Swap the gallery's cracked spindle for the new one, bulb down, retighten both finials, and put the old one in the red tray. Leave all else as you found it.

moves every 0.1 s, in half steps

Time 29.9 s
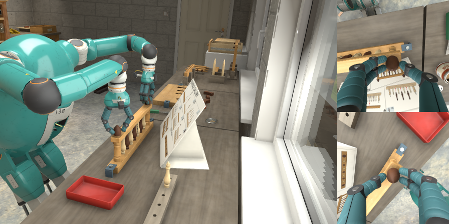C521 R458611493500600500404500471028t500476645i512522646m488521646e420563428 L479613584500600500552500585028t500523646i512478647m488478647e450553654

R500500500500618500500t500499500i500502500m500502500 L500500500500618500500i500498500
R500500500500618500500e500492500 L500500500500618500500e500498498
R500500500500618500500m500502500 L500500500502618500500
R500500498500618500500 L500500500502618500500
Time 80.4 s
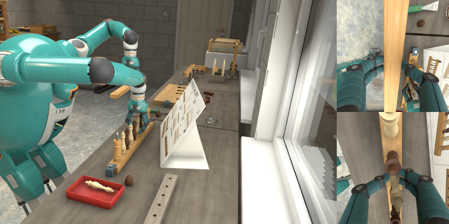C521 R470636550500600500597500477011t500486644i512513645m488515646e444557483 L455600609500600500597500477030t500523645i512476646m488476646e416536674

Rt500499500i500501500m500501500
Rt500498500i500502500m500502500
Rt500498500i500504500m500504500
R500500500t500497500i500504500m500504500
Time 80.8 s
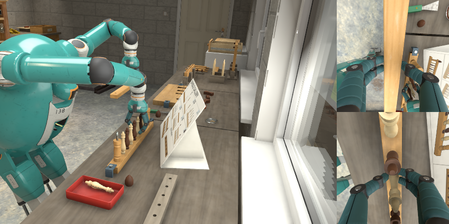C521 R470636550500600500597500477016t500483644i512516646m488517646e444557483 L455601609500600500597500477030t500523645i512476646m488476646e416536674

R500482500t500490500i500511500m500510500e500484500
R500458500t500490501i500510501e498470496
R500440500e498464496
R500428500e495458492
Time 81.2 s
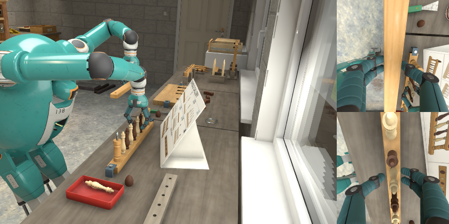C521 R470630550500600500597500477034t500474645i512525646m488526646e444551483 L455600609500600500597500477030t500523645i512476646m488476646e416536674

R500424500e493458492
R500420498500498500500e491454493
R497420486500494500500
R494426472500484500500
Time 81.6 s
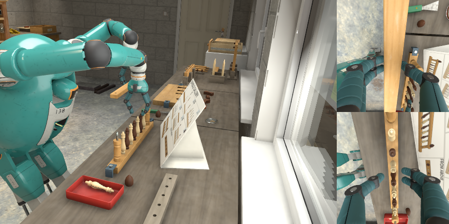C521 R470611549501600500598500479037t500472645i512527646m488527646e442542480 L455601609500600500597500477030t500523645i512476646m488476646e416536674

R491446453500452500500
R485476435498422502500
R482494425498408502500e485504427
R482496425500404502500e480504425
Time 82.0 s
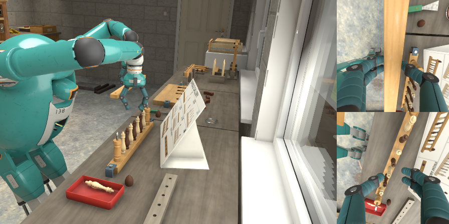C521 R467604536500600500596500529037t500472645i512527646m488527646e439539466 L455601609500600500597500477030t500523645i512476646m488476646e416536674

R482496425500404500500e476508426
R482498425500404500500e475510432 L500498496
R484498425500404500500e471508434 L504500478
R484500425498404502500 L509502455
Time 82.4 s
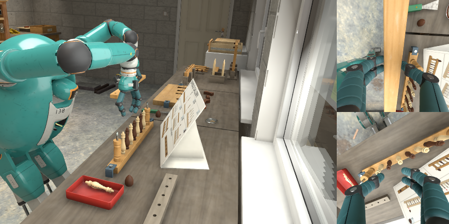C521 R464603522501600501559499580037t500472645i512527646m488527646e433541450 L455600608500600500597500477030t500523645i512476646m488476646e419537673

R484496425498404502500 L515500435
R482496425500404500500 L516500423e597542457
R482498425500404500500 L516502417e596534443
R484498425500404500500 L516502415
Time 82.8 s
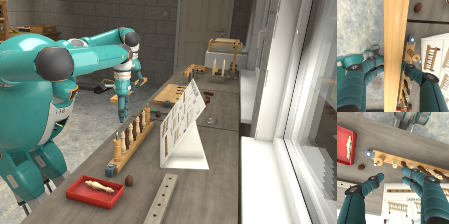C521 R460603505500600501491499600037t500472645i512527646m488527646e424543436 L458601594500600500597500477030t500523645i512476646m488476646e439546664

R488500425498404500500 L516502417
R495498426498404500500e454506453 L516500417498500500500
R507502427500404502500e459502463 L516500417
R521506426500408500500 L516500417
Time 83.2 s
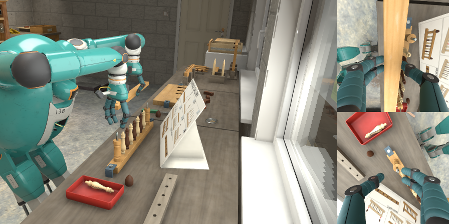C521 R459602486500600500422500562037t500472645i512527646m488527646e414545426 L462601573500600500597500477030t500523645i512476646m488476646e456552647

R536510423500422500500 L518502416
R548516422498442500500 L518502416
R552532422498468500500 L518500416
R549556430 L516500417
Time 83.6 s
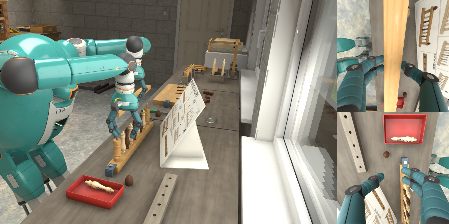C521 R468607469499600500403499524037t500472645i512527646m488527646e411549422 L465602554500600500597500477030t500523645i512476646m488476646e465555629

R531576456500498498500 L514504421
R511586483 L513508429
R502576498e504528500 L508520451
R500558502 L504532476e505512480
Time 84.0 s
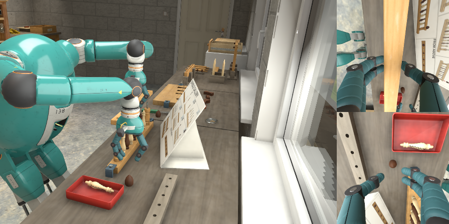C521 R473624463500600500403500523037t500472645i512527646m488527646e411557421 L468604539500600501597500477030t500523645i512476646m488476646e469557614

R500530502 L503532492
L502522498
hold
L498502500
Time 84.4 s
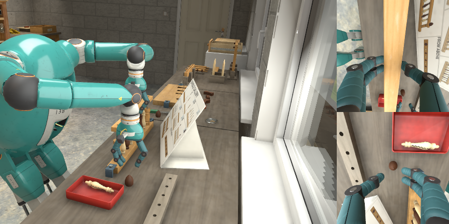C521 R473628463500600500403500523037t500472645i512527646m488527646e411558422 L468610538500600500597500477030t500523645i512476646m488476646e469559613

hold
hold
hold
L498502500
L496506500
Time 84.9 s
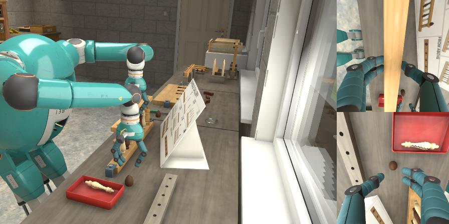C521 R473628463500600500403500523037t500472645i512527646m488527646e411558421 L468610538500600500597500477030t500523645i512476646m488476646e469559613

L498512500
L498516500
L500512500
hold
